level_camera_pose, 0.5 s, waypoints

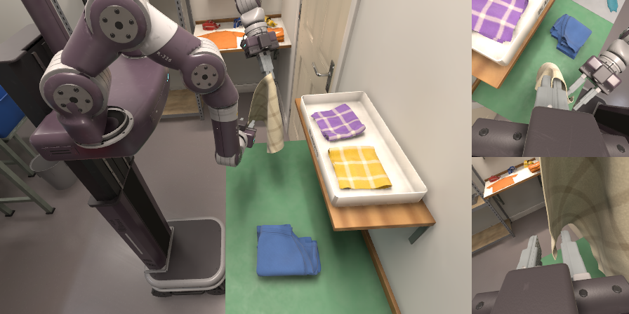R -3 591 706, 25 29 92, 95 10 -28, 30. L 73 425 727, 24 78 -58, -93 1 -36, 2. Base. Camera 1653, -5 73 68, 100 7 0
R499648426525529592595510472030 L518606432524578442407501464002 B500500500

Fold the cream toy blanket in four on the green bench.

R500648426525529592595510471014 L518606432524578442407501464000
